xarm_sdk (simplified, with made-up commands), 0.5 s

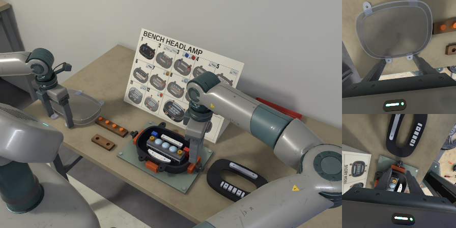R 507 -95 94, 0 0 -100, -95 -31 0, 52. L 365 431 14, 0 -1 -100, 10 -99 1, 98. Camera -15 -396 840, 57 44 -70, 63 -78 2
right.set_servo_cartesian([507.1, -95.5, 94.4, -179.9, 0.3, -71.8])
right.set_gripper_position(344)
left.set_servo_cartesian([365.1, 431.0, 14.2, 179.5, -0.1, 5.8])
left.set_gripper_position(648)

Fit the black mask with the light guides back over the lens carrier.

right.set_servo_cartesian([540.2, -229.6, 82.2, -180.2, 0.1, -23.5])
left.set_servo_cartesian([365.2, 430.6, 14.9, 179.6, -0.3, 5.8])
left.set_gripper_position(581)
